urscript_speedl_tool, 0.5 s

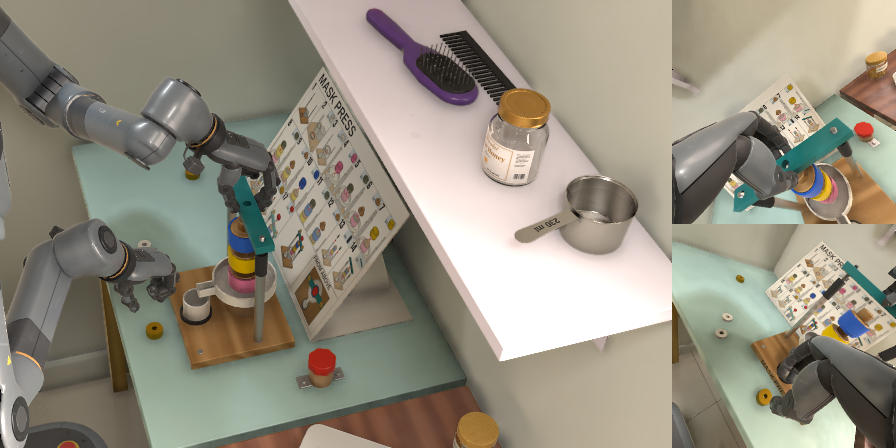R -218 1268 1155, 0 100 0, 72 0 70, 29, tips 16 24 123, 26 70 125, 6 69 124, -13 40 67. L -55 1102 1219, 2 100 -2, -94 2 -34, 24, tips 17 -25 123, 25 -65 125, 6 -66 124, -14 -43 56. Base. Camera 1350, 5 68 73, 100 -8 0

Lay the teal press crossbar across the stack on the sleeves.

speedl(in_tool([0.000, 0.000, 0.000, 0.00, 0.00, 0.00]), a=5) # right
rq_move(179) # right
set_thumb([0.000, 0.000, 0.000]) # right
set_index([0.000, 0.000, 0.000]) # right
set_middle([0.000, 0.000, 0.000]) # right
set_ring([0.000, 0.000, 0.000]) # right
speedl(in_tool([0.000, 0.003, 0.014, 0.00, 0.00, 0.00]), a=5) # left
rq_move(231) # left
set_thumb([0.000, 0.000, 0.000]) # left
set_index([0.000, 0.000, 0.000]) # left
set_middle([0.000, 0.000, 0.000]) # left
set_ring([0.000, 0.000, 0.000]) # left
set_base([0.000, 0.000, 0.000])
